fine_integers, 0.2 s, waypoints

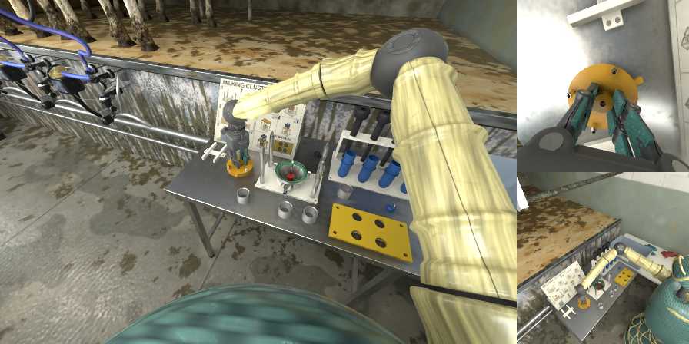R 755 150 44, 0 0 -100, 65 -76 0, 27. Camera 131 8 623, 70 7 -71, 10 -100 0
75457,15033,4420,29485,10835,34,2699

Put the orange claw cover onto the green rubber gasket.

75477,15020,7596,29930,9539,31,1833
